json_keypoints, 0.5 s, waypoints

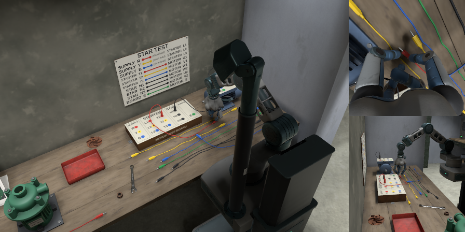R 529 -150 806, 1 -6 -100, -14 99 -6, 0, tips 0 -35 158, 20 0 158, 0 -23 98, -20 0 157. Base. Camera -532 624 2006, 67 -32 -67, -49 -87 -7
{"arm": {"points": [528.2, -143.1, 925.8, 530.5, -159.8, 806.6, 527.7, -140.0, 805.5], "thumb": [0.0, -35.0, 157.8], "index": [20.1, 0.0, 157.6], "middle": [0.0, -23.3, 98.5], "ring": [-20.3, 0.0, 157.4]}, "base": [0.0, 0.0, 0.000]}

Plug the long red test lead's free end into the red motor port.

{"arm": {"points": [523.3, -144.7, 895.3, 525.7, -162.2, 776.2, 523.1, -142.5, 774.9], "thumb": [0.0, -35.1, 157.9], "index": [20.3, 0.0, 157.6], "middle": [0.0, -23.4, 98.9]}}
